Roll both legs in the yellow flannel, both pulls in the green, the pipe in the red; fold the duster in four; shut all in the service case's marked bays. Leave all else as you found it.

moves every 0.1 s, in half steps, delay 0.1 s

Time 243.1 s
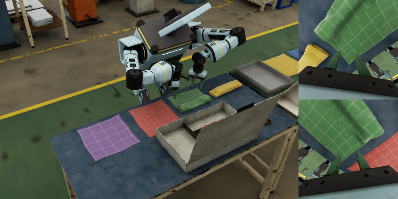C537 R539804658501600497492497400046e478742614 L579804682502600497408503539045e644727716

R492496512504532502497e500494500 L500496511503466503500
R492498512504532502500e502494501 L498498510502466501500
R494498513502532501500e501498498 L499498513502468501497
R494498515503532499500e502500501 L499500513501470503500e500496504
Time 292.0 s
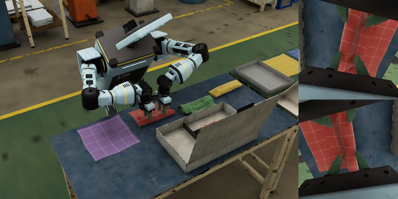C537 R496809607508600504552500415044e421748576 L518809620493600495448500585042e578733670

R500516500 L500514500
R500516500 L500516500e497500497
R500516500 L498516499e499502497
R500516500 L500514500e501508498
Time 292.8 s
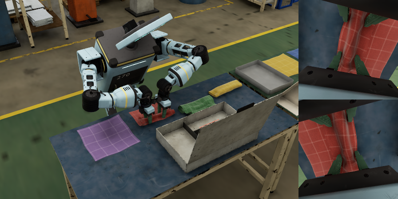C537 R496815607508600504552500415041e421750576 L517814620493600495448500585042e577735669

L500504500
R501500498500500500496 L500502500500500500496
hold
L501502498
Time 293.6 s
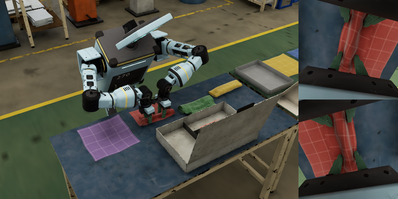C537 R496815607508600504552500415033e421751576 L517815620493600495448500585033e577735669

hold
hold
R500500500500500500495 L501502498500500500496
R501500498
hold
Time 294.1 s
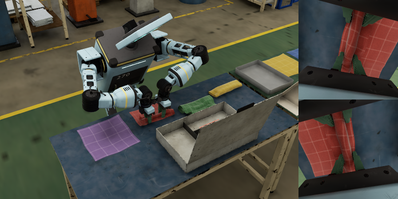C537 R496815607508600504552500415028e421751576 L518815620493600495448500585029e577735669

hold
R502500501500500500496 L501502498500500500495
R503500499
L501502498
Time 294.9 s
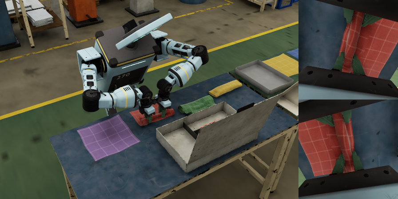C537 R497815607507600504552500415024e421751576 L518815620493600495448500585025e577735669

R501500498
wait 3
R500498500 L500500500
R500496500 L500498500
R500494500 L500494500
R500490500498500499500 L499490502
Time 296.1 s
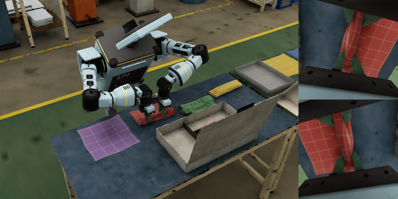C537 R496812607508600503552499415024e421749576 L518812620494600494448502585025e577734670

R497488501488500492500 L497488501488502492500
R497486501486500492500 L497486503484502491500
R498486504483500488500 L498486504483502490500
R498488504482500487500e498482499 L498488504483500490500
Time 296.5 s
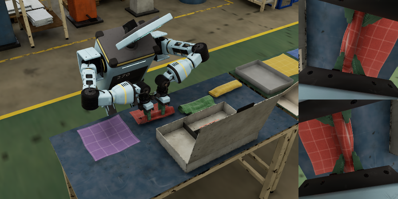C537 R496810607513599495552489415024e420747576 L517809620499599485448512585025e577731670

R499490502483500490500 L498490504483500490500e492480499
R498490504483500490500 L498490504483502490500
R499488502482500487500 L499490502482502487500
R497494503480500487500 L498494504480500487500
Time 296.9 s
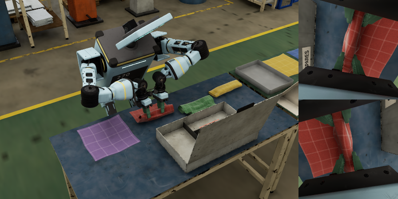C537 R496807608523595479550470419024e421743576 L517807621507595471450529582025e575726670

R497492501480500487500 L498492504479500488500
R498494504481500489500 L498494504481502489500
R498496504481500489500 L498496504480502487500
R499496502480500487500 L498496504480500487500
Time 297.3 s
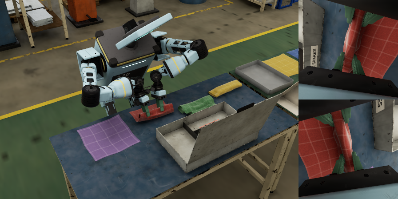C537 R495806609531588465546454424024e423743576 L517806622516589456453546576025e573725668

R497496501480500487500 L497496503480500487500e482496481
R497498501481500489500 L498498504479502488500
R499498502484502491500 L499498502484502491500
R499498502490502493500 L499498502490500493500
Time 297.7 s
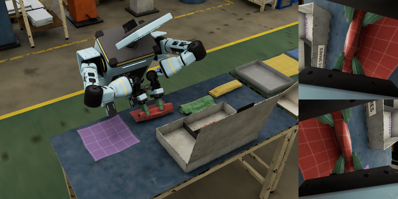C537 R495805609539580454542440432024e425744577 L516805622523580445458560568024e570726665

R500500500495500496500
R500500500
hold
hold
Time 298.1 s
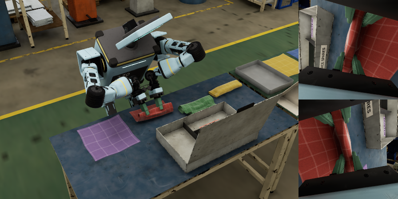C537 R495805609541576450540436434024e427745577 L516805622526577441459564565024e569726663

L500500500
hold
hold
R502498496495500498500 L502500496495502496500
R506498492489500495500 L505498493490502493500
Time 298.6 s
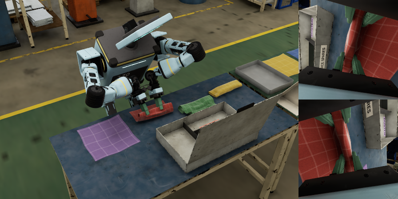C537 R495805609541576450540435435024e427745577 L516805622526576441460564565024e568726663

R508498488484500491500 L507496490484500491500
R509496484482500487500 L508496486482500487500e481502483
R510494483478500486500 L510496483478500486500e474504480
R510494483478500486500e521502507 L510494483478502486500
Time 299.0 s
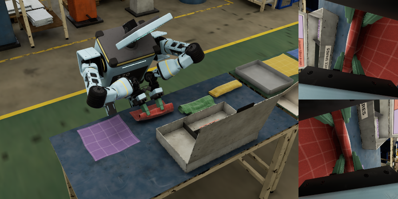C537 R497804606547566441535425444024e430747578 L518804619531566432465575557024e565728660

R509496484478500486500 L509494484476502485500
R509496484476500485500 L508496486476500485500
R509498484476502485500 L506498485476500485500
R508498486478502486500 L506498485478500486500
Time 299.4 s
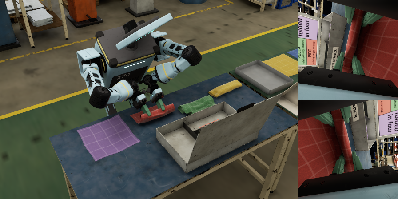C537 R499803603553549431526413458024e434749579 L520803616538549421474587542024e560731655

R507498490481500489500 L507500490483502490500
R505500493486498492500 L503500493488502492500
L501500498493500495500
hold
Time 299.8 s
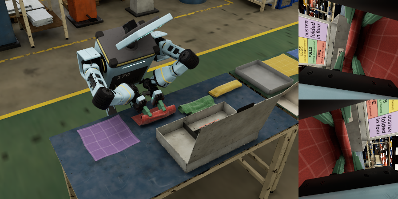C537 R500803601556536426519407469024e437750580 L521803614540537416481593532024e557734653

hold
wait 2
R500502500 L500502500
R499506502 L499506502
R498508504 L498510504
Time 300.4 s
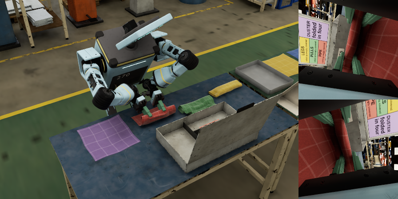C537 R500803601556536426519407469024e437751580 L521803614541536416481593531024e557734653

R498510505e509504504 L496510505
R494510508504502502500 L494510508504500502500
R492510512507500505500 L493510510507500505500e498500499
R494510513510500507500 L492510512512500508500
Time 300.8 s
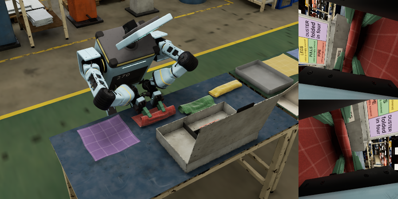C537 R499806602556537426519407468024e438752581 L521806615541537417481593532024e556736652

R492510512514500508500 L492510512514500508500
R492508512516500509500 L492508512516500509500
R495506511517500510500 L493508510517500510500
R495506511519500511500 L495508511519500511500
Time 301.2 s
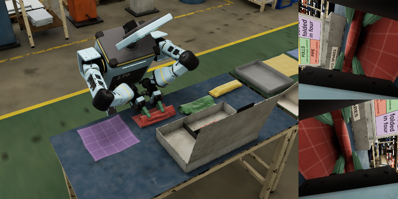C537 R498808605553549430525413458024e435752580 L519808618538549422474587542024e560735654

R495506511521500512500e483488495 L495508511521500512500
R494506508521500512500e481484494 L494508508521500512500
R495506507520500513500 L495506507521500512500
R497506507520500513500 L497506507520500513500
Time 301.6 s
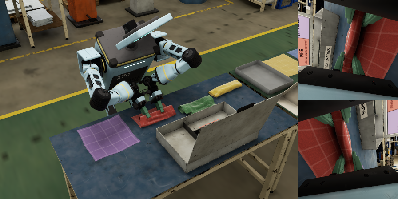C537 R496810607547564439533423445024e431750578 L518810620533564430466577554024e564732658

R497506507521500512500 L497506507520502513500e517484521
R496506505521498512500 L497506507521502512500
R496504505521500512500 L495506507521500512500
R496502505518500513500 L498506505521500512500
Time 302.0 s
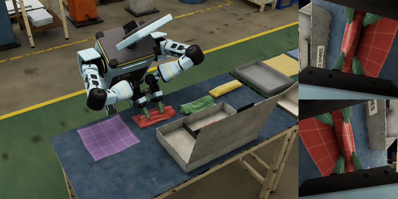C537 R496811608542575449539435435024e428749577 L517811621526575440461565565024e568730662

R498504505520500513500e486486498 L498506505521500512500
R497506503522500514500 L498506505525500513500
R497506503524500515500 L498508505527500514500
R498506504522500514500 L498506505522500514500
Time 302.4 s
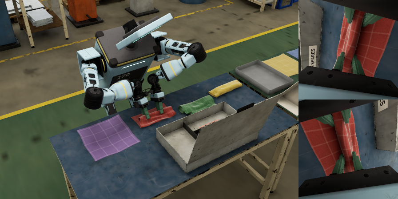C537 R495812610532588464546453425024e423747576 L516812622517588456454547575024e572728666

R499502502517500510500 L498502504517502510500
hold
R501500498502500501500 L500500500504500502500
hold
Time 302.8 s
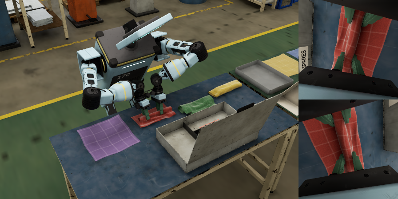C537 R495813610527593474548464420024e422747576 L516813623511593465451536580024e574728667

hold
hold
R501500498 L501500498
R502500495 L504502495
R505500489 L506502492498502499500
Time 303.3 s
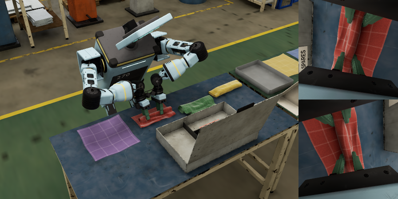C537 R495813610526593474549464420024e422747576 L516813622511593465451535580024e574728668

R509500484498500499500 L508500486
R511498481 L512500483498500499500
R512498479496500498500 L513500480498500499500
R512498477 L514500478499502497500
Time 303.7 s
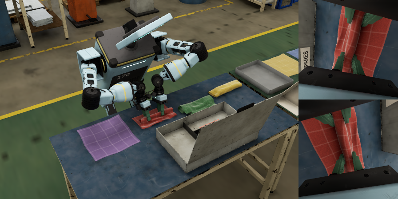C537 R497813606527593474549463421024e421747576 L518813619511593464451537579024e574729668

R513500475 L514500478497502497500
R514500478498500499500 L513500480e496498498
R513498480496500498500 L513500480498500499500e496498498
R512498479 L512500479e498498499
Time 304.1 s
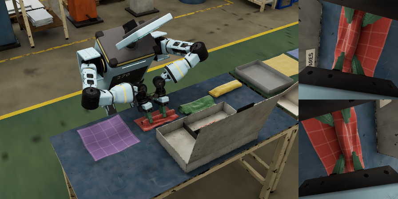C537 R500813601528592472548462421024e421747576 L521813614513592463452539579024e574728668

R512500477498500499500 L512500479498502499500
R515500476498500499500 L514500478
R515498476496500498500e504492500 L515500476497500497500
R515498476 L515500476
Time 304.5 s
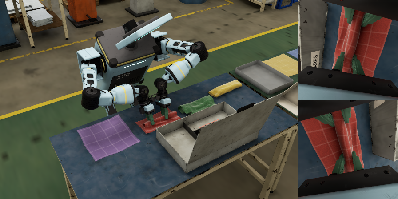C537 R503813596528591471548460422024e422746576 L524813609513591462452540578024e574729668

R515498476498500499500 L512500477
R514498478498500499500 L512500477498502499500
R513500482 L510500483e495498496
R510498487499500497500 L508500488
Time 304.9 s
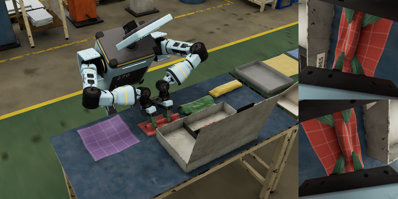C537 R505813592528591470548459422024e422746576 L527813605514591460452541578024e574730668

R506498492 L504502491498500499500
R502502496498500499500
L498500499
hold
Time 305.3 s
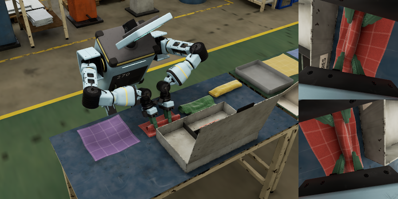C537 R507813590529590469547458423024e422746576 L528813603515590460452542577024e574729668

hold
L498500499500502500504
hold
L500500500500502500510
L501498498500502500503
hold
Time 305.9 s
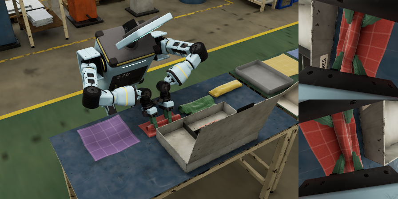C537 R507813590530590468547457423024e422745576 L528812603515590459453542577034e574729668

L501498498500500500503
L500492500500500500507
L499486502
L497484507
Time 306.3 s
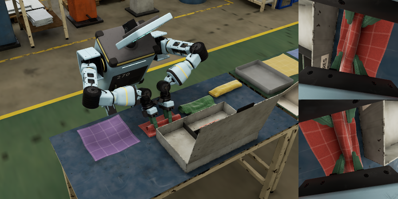C537 R507813590530590468547458423024e422745576 L528812603514590459453542577034e574729668

L496480509
L494478508
L494478508502500501500
L493482510502500501496
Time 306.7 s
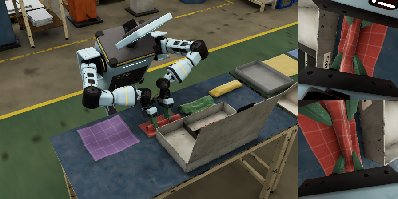C537 R507813590529590468547458423024e422745576 L527807604514590459453542578034e575726669

L494486508502500501500
L495490511504500502494
L494496515505500502500
L490502517507498505493
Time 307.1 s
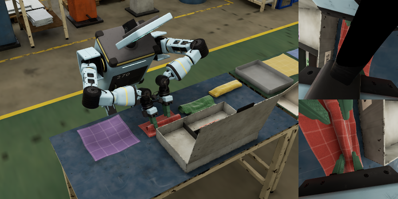C537 R507813590529590468547458423024e422745576 L526804607513591462453540579024e575724670

L487504518508498506500e501496503
L489504519510500507497e497496501
L491506516511500505500
L493510510512500508500
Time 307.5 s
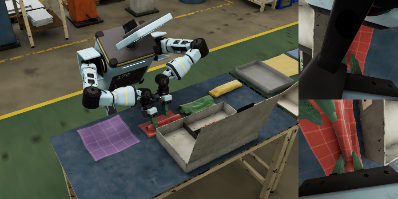C537 R507813590530590468547458423024e422746576 L523805610510594467451533580014e575724671

L495520507514500508500
L498526505514500508500
L498530504514500508500
L499526502512500508500
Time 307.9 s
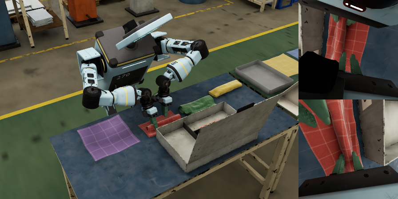C537 R507813590529590468547458423024e422746576 L522809612504597478449521583014e576728669

L497522501
L498516499504500502500
L501514498504500502500
L503512499
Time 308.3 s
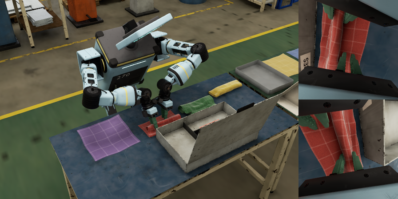C537 R507813590529590468547458423024e422746576 L522814612501598483448515584014e575732668

L501508498502500501500
L501508498
hold
hold
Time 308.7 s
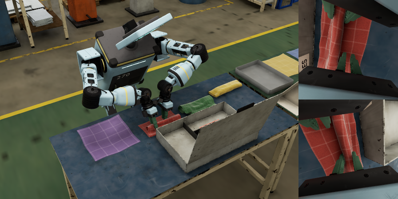C537 R507813590529590468547457423024e422746576 L522815612500599484448514584014e575732668

L501506503500500500507
L498506504500500500516
L497506507502500501500
L495508511504500502510
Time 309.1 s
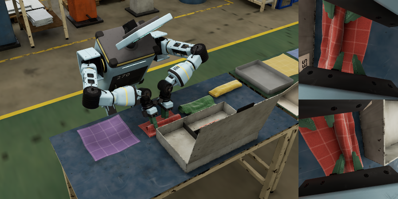C537 R507813590529590468547458423024e422746576 L522814612500599484448514584030e575732668

L494508513503500503500
L492508512503500503510
L494508513504500502500e500498500
L494508513504502502509e498496499
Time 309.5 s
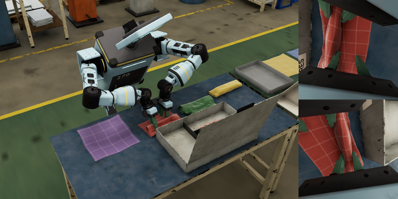C537 R507813590529590468547458423024e422746576 L521814614498599486448511585049e576732669

L495508511504502502500
L495508511504500502506
L496508509
L497506507
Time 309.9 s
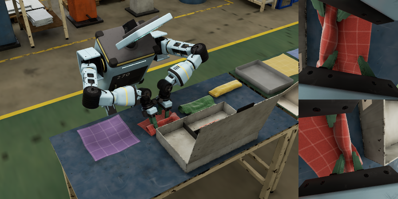C537 R507813590529590468547458423024e422746576 L520814616496599489448507585063e576732669

hold
hold
hold
R500502500507500503500
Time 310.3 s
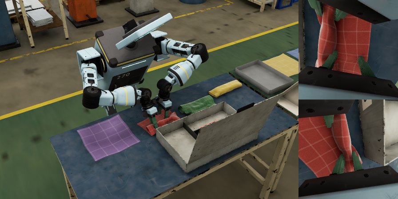C537 R507813590529590468547458423024e422746576 L519814617496599490448507585063e576732669

R499504502514500508500 L499504502
R499504502520500513500 L498500504
R499504502524500515500 L498498504
R499504502522500514500 L499494502500500500500
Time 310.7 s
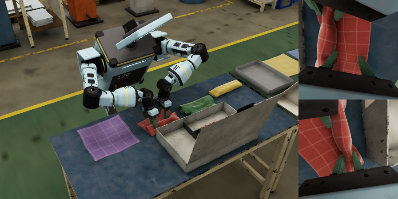C537 R507814590521596482550473418024e423746576 L519814617496599490448507585064e576732669

R499502502517500510504 L499490502500500500497
L502490501
R501500498502500501510 L502490501500500500497
R501500498500500500503 L503490499498500499500
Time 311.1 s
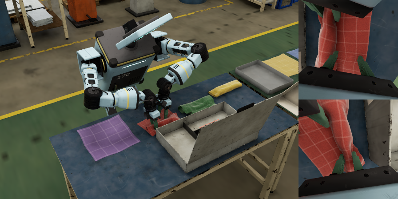C537 R507814590517598490551482416034e424747576 L519812618496599490448507585060e576731669

R501500498 L503488499498500499496
R501498498500500500504 L504488500
R501496498500500500508 L505490498498500499495
R500490500 L507492499
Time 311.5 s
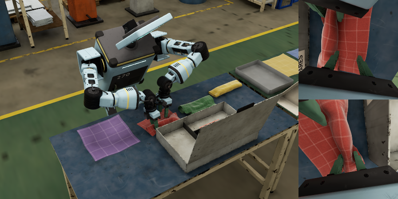C537 R507813590517598490551482416035e424747576 L520810617496599488448508585051e577729670

R498482504 L509494500498500499493
R498474505498500499500 L512494499
R496470505496500498500 L514496498499500497494
R493472506496500498500 L514496498
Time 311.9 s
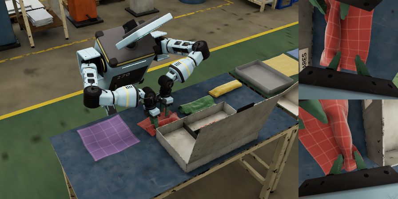C537 R506809591517598489551481416035e423745576 L522809617497599487448509585038e578729672

R490474509496500498493 L513498499498500499495
R489478510496500498500 L515500500
R486484511496500498490 L514500502498500499496
R483492510e487490499 L514502502
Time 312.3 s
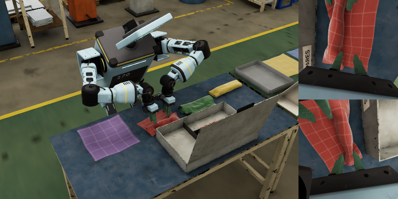C537 R504803593519597486551478417023e421741576 L526808617498599486448511585029e579729674

R479498508500500500496e481488498 L513502501
R477504507e479494497 L510502502
R477506507500500500497e477500497 L506504501498500499496
R477508507 L504508502
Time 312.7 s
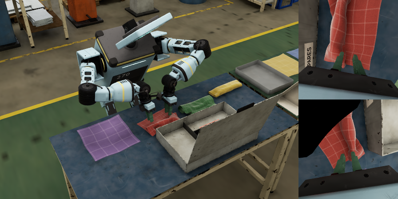C537 R499804595519597485551478417016e417740576 L528809618498599485448512585025e581729675

R481506504 L503504499
R483518503504500502500 L502510501
R488524501505500502500 L501512498
R493528501505500504500 L501512498
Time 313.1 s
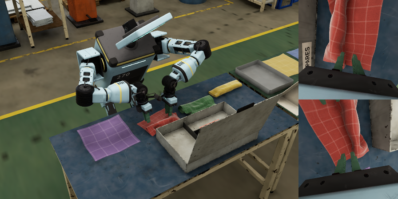C537 R495807596518597487551480416016e414742575 L528811617499599485448512585025e581730675

R495530502505500504500 L500510500
R497526501505500502500 L500510500
R500520500505500502500 L498512499
R501518498 L501512498
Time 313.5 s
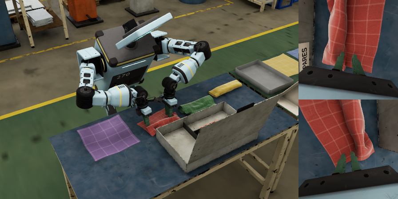C537 R494813596516598491551484416016e414746575 L528813617499599485448512585025e581731675

R501516498502500501500 L501512498498500499500
R501510498502500501500 L500508500
R501506498 L500506500
R501504498502500501497
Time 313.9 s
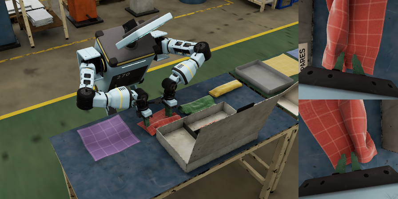C537 R495815595515599492551485415016e415747575 L528815617499599484448513585025e581732674

hold
hold
hold
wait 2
R500504500500500500510 L499506502500500500503
